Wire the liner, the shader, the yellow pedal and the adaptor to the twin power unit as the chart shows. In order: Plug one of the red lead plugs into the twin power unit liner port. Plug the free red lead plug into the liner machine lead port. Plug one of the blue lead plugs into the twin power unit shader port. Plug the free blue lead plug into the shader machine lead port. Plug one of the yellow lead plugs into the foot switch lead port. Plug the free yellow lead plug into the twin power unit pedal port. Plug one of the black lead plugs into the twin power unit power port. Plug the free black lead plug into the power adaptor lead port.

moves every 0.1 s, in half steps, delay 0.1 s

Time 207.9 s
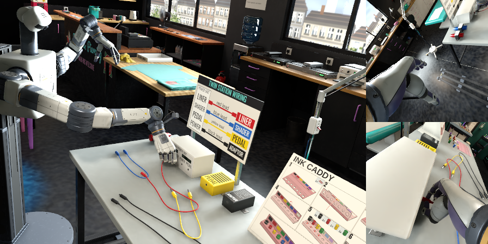C521 R504677586518597516548505412000t517535606i519556608m507545563r490543556l478542551e416620552 L403601721500600500400500507096t515512623i521394624m504394625r487393622l472396602e341604776

R513500510500512500500t503517490i503484490
R512500512500514500500
R513500510500518500500i503484490
R514498512500518500500
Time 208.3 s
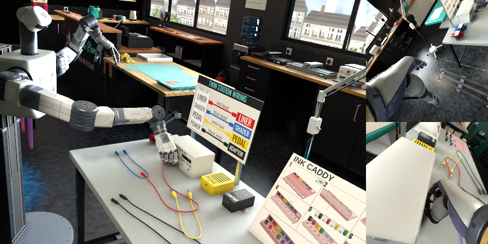C521 R505677586519597514540506408000t515536606i519556608m507545563r490543556l478542551e418621557 L403601721500600500400500507096t515512623i521394624m504394625r487393622l472396602e341604776

R516500513500516500500
R518500515500516500500
R518498515500512500500
R516496515
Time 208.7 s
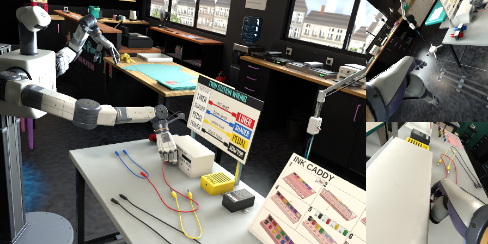C521 R507677587521597512529506404000t513536606i519556608m507545563r490543556l478542551e419621564 L403601721500600500400500507096t515512623i521394624m504394625r487393622l472396602e341604776

R513498510
R513500508500500498500
hold
hold
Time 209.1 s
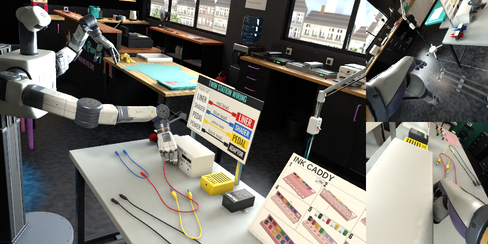C521 R507677587521597511527506404000t512536605i519556608m507545563r490543556l478542551e419621565 L403601721500600500400500507096t515512623i521394624m504394625r487393622l472396602e341604776

hold
hold
R504498503500484500500
R496498497500470500500
R493498495500466500500
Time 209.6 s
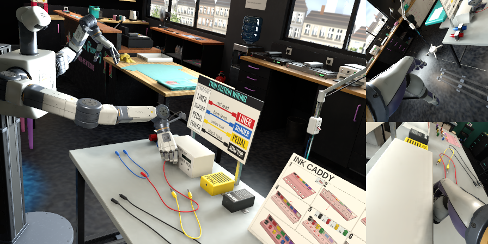C521 R507677587520597513533505406000t513536606i519556608m507545563r490543556l478542551e418621560 L403601721500600500400500507096t515512623i521394624m504394625r487393622l472396602e341604776

R492498497500472500500
R494498497500484500500e494492475
Rt502515492i503485491m500501500
Rt502517490i504484489
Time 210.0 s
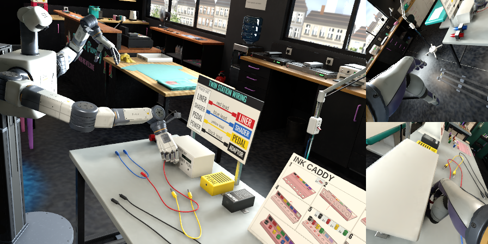C521 R506677587518597516548505412000t517536606i519555608m507545563r490543556l478542551e417620554 L404601721500600500400500506096t515512623i521394624m504394625r487393622l472396602e341604777

hold
hold
R496500497500500502500t501509495i502491495
Rt501500500i500499500
Rt500498500i500502500
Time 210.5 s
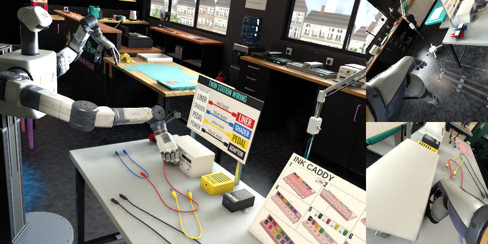C521 R506677587518597516548506412000t516535606i519556608m507545563r490543556l478542551e417620554 L404601721500600500400500507096t515512623i521394624m504394625r487393622l472396602e341604776

R496494497t500496500i499504499
R491476494t500493500i499509499m500499503r500499502l500499501
R485456490500498498500t500493501i499508499m500499506r500497503l501498505
R481456481500488498500t501498500i500505500r500498506l500499503
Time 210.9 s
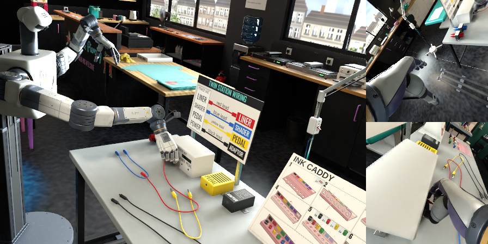C521 R505673586518597516548505412009t516529606i518563608m507545564r490542557l478542552e416618551 L404601721500600500400500507096t515512623i521394624m504394625r487393622l472396602e341604776

R479468476500476500500i500501500m500500506l501498505
R482482473500466500500i500499500m500500505r500500503l500500503
R486494471500462500500m500499505r500500502
R486500471500460500500r500500502l500500502
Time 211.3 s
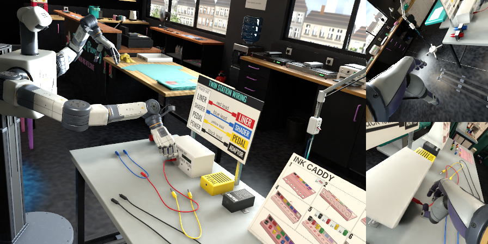C521 R501668582515597518563505422011t517529606i518565608m507544572r490540563l478540557e411616539 L403601721500600500400500507096t515512623i521394624m504394625r487393622l472396602e341604776

R486500471500460500500r500500502e466496444
R486500471500460498500r500500502e468494448
R486500471500460498500r500500502e465496450
R484500473500460498500l501499501e465502454
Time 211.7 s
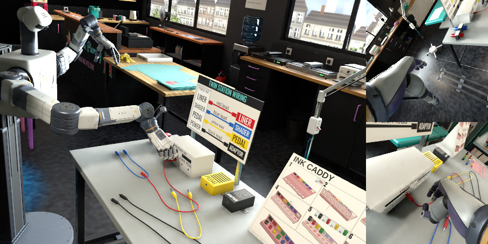C521 R498668576510597522582504443010t517529606i518565608m507543574r490540565l478540559e404616529 L403601721500600500400500507096t515512623i521394624m504394625r487393622l472396602e341604776

R486500471500460498500e466502458
R486500471500460500500e468496462
R486502471500460500500
R486500473500460498500
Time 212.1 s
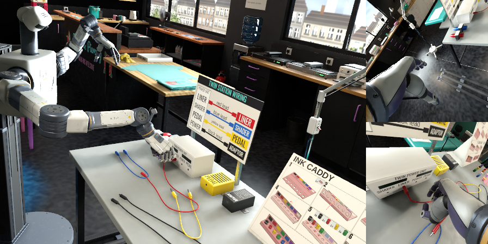C521 R495668571504597524595504469010t517529606i518565608m507543574r490540566l479539560e398615521 L403601721500600500400500507096t515512623i521394624m504394625r487393622l472396602e341604776

R486500471502460498500
R486500471502460500500
R486500471500460500500
R486500473500460498500
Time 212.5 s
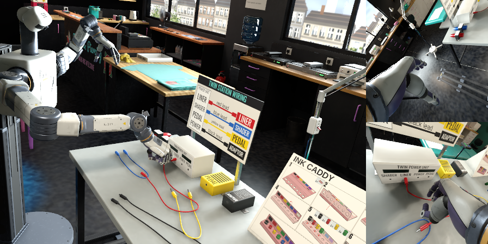C521 R492668565498597525600503496010t517529606i518565608m507543574r490540566l479539560e393616517 L403601721500600500400500507096t515512623i521394624m504394625r487393622l472396602e341604776

R486500473500458498500
R486502473502460498500
R486502473502460500500
R486502473500460500500
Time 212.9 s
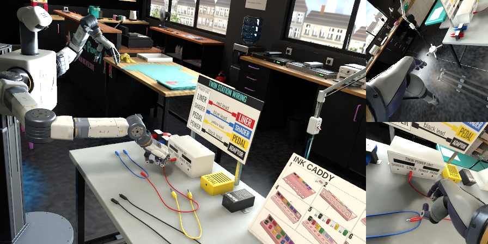C521 R488668560492597524597502525010t517529606i518565608m507543574r490540566l479539560e391619515 L403601721500600500400500507096t515512623i521394624m504394625r487393622l472396602e341604776

R486500473500458498500
R486500475500460498500
R487500478500464498500
R489500480500470500500
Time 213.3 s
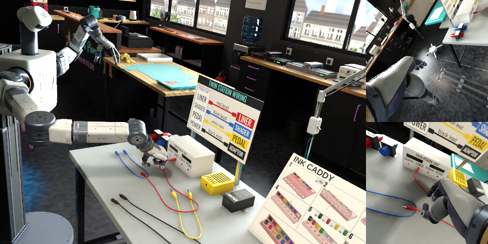C521 R485668554487597521586501551010t517529606i518565608m507543574r490540566l479539560e392621516 L403601721500600500400500507096t515512623i521394624m504394625r487393622l472396602e341604776

R492500485500476500500
R495500491
hold
hold
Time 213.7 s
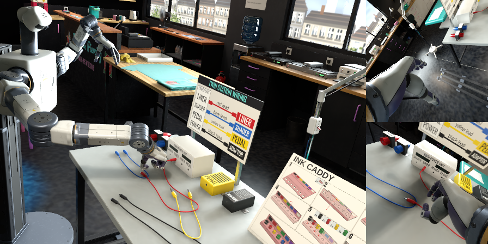C521 R484668552484597520578500562010t517529606i518565608m507543574r490540566l479539560e393621518 L404601721500600500400500507096t515512623i521394624m504394625r487393622l472396602e341604776

hold
R490514513t500502500
R482530525t500503499i500497499r500500499e486504488
R474542534500498500500t500502500i500498500r499500500
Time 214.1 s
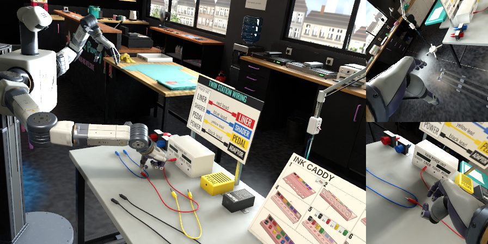C521 R482671554484597519579501562008t518530606i518564607m507543574r490540566l479539560e392622516 L404601721500600500400500507096t515512623i521394624m504394625r487393622l472396602e341604776

R474542536t500503499i500497499m500500499r500500499l500500499
R477540529t500500501i500500501m499500500r500500501l500501500
R485536518t500502499i500497499m500500499r500500499l500500499
R492534509t500499501i500500501m500500501r500500501l500500501
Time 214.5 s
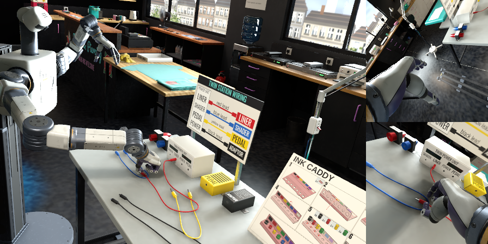C521 R478678559484597519578500562006t518532606i518562607m506543574r490540566l479539559e390624515 L403601721500600500400500507096t515512623i521394624m504394625r487393622l472396602e341604776

R497530504t500504500i501496500
R500518500i500496501
R502508500t500504500i500495500
Ri500497500
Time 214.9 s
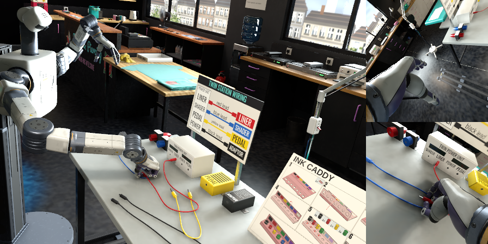C521 R478683560484597519578500562001t518535606i518559608m506543574r490540567l479539560e389627515 L403601721500600500400500507096t515512623i521394624m504394625r487393622l472396602e341604776

Rt501502498i501496498m500500499r500500499l500500499
Rt501506496i502493496m500500497r500500497l501500497
R498504498500500500500t501509495i502490494
Rm500500497r500500497l501501497
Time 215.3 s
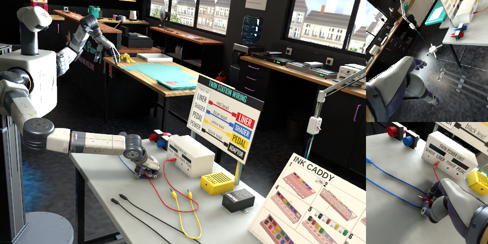C521 R478683560484597520578500562000t518536605i519557607m506543572r490540564l479539558e389627515 L404601721500600500400500507096t515512623i521394624m504394625r487393622l472396602e341604776

Rm500500497r500500497l501500497
R500502500m500500497r500500497l500500498
Rm500500497r500500497l500500498
Ri502491496m500500497r500500497l500500498
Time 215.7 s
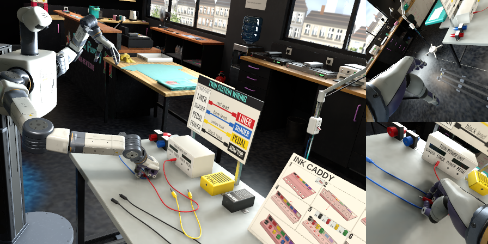C521 R477683560484597520578500562000t518536605i519557607m507543568r490540561l479539555e389627515 L403601721500600500400500507096t515512623i521394624m504394625r487393622l472396602e341604776

R500494500500504500500
R500482500500512500500t501509496m500500497r500501498l500501498
R499472506500520502500
R495468517498528502500
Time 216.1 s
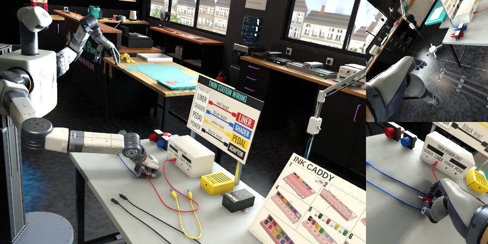C521 R477681560485597520581500558000t518536606i520557608m507543565r490540558l479540553e388626514 L404601721500600500400500507096t515512623i521394624m504394625r487393622l472396602e341604776

R493472533498534502500i501490494m500501498r500501499l500501499
R488478551499536504500
R487484559499538504500
R486486565499538504500i501490495m500501500r499501499l500501499e508478501
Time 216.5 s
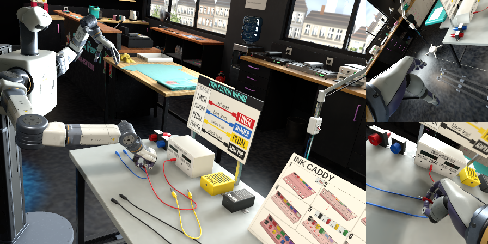C521 R475675570488597522594503534000t518536606i519557608m507544563r490541557l478541551e386621511 L403601721500600500400500507096t515512623i521394624m504394625r487393622l472396602e341604776

R486484563500538502500e513480506
R486484563501538504500e518484511
R486486563501540504500r500501499e523496518
R488486563499540504500e530500525
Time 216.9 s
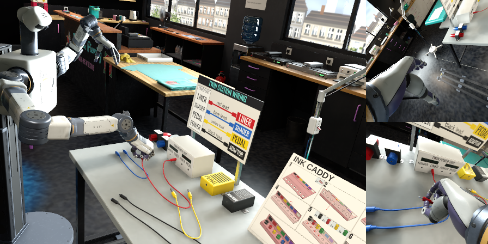C521 R473673581492597525599505512000t518536606i519556608m507545563r490542556l478542551e388618512 L403601721500600500400500507096t515512623i521394624m504394625r487393622l472396602e341604776

R486486565499540504500e534502530
R486486565499540504500e541498537
R486488563499538504500
R486494565501538504500
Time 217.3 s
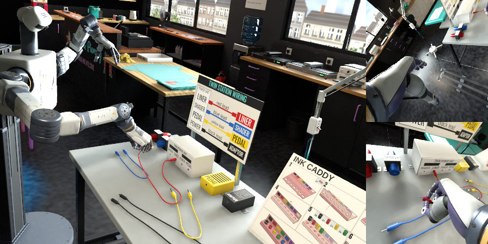C521 R470670594497597526598508484000t518536606i519556608m507545563r490543556l478542551e395618518 L403601721500600500400500507096t515512623i521394624m504394625r487393622l472396602e341604776

R486500565501538504500
R486502565501540504500
R486502563502538502500
R486504565502538502500
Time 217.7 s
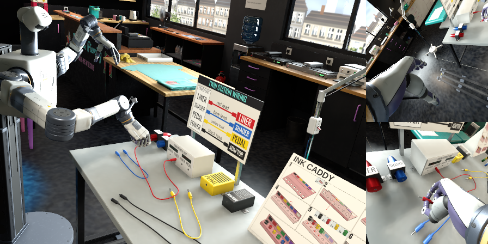C521 R467670608503596527589510455000t518536606i519556608m507545563r490543556l478542551e406621532 L404601721500600500400500507096t515512623i521394624m504394625r487393622l472396602e341604776

R486504563501538504500e541510573
R484504562501538504500e538508577
R484504562501538504500e534508578
R484504564502538502500e530510580
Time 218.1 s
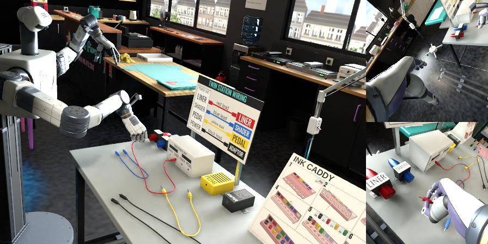C521 R464670621508596527573513433000t518536606i519556608m507545563r490543556l478542551e414623547 L404601721500600500400500507096t515512623i521394624m504394625r487393622l472396602e341604776

R488504561502536502500
R491510555502532502500
R499518544502524502500
R510528528500512502500
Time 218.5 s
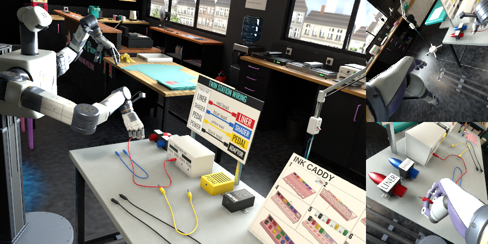C521 R463672632512596526556515419000t518536606i519556608m507545563r490543556l478542551e418626562 L404601721500600500400500507096t515512623i521394624m504394625r487393622l472396602e341604776

R512528514
hold
R502504500
hold
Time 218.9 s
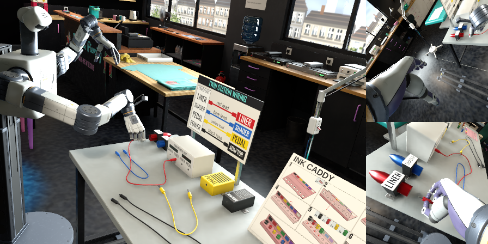C521 R465676634512596525555515418000t518536606i519556608m507545563r490543556l478542551e418628565 L404601721500600500400500507096t515512623i521394624m504394625r487393622l472396602e341604776

hold
R511500506500504500500
R520502511500508500500
R524502514500508500500t500509495i502490494
R522500514500506500500
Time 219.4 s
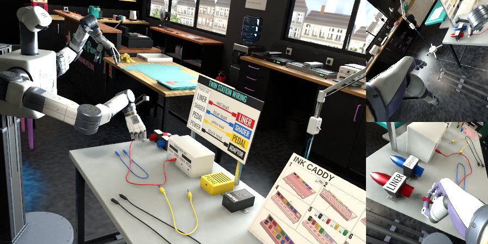C521 R467676635513596525552515416000t518536606i519556608m507545563r490543556l478542551e418628569 L403601721500600500400500507096t515512623i521394624m504394625r487393622l472396602e341604776

R517500511
R515500508
R511500508
R511500508
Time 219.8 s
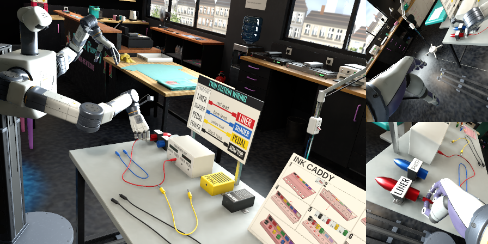C521 R471676638513596525550515415000t517536606i518556608m507545563r490543556l478542551e419627572 L403601721500600500400500507096t515512623i521394624m504394625r487393622l472396602e341604776

hold
hold
hold
hold
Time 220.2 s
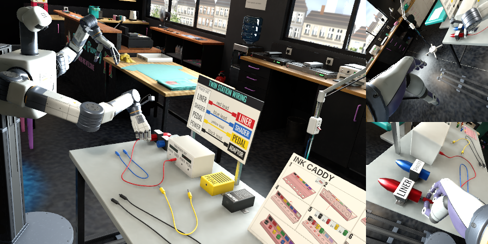C521 R472676638513596525550515415000t517536606i518557608m507545563r490543556l478542551e419627573 L403601721500600500400500507096t515512623i521394624m504394625r487393622l472396602e341604776

R505500505500504500500t502514493i503486491
R509500508500508500500t502515491i503484489
R511500510500512500500t503516491
R513500510500516500500e502492525
